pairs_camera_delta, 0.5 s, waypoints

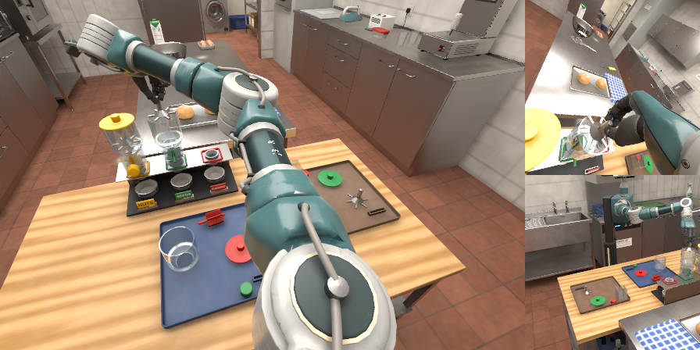R -302 -222 701, 3 62 78, 20 -77 61, 4, tips 15 37 124, 24 59 126, 6 54 125, -10 43 56, -22 42 51. Base. Head -71 42. Camera 672, 0 -74 -67

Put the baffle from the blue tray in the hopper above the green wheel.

position x=+0 y=+8 z=+7 rotation rx=-0.1 ry=-0.3 rz=+0.3 grip=-4 thumb thumb_x=+3 thumb_y=+13 thumb_z=-4 index index_x=-2 index_y=-10 index_z=-4 middle middle_x=+0 middle_y=-2 middle_z=-1 ring ring_x=+0 ring_y=+0 ring_z=+0 little little_x=+0 little_y=+0 little_z=+0 | base forward=+0 left=+0 turn_left=+0.0 | head pan=+0.1 tilt=+0.0
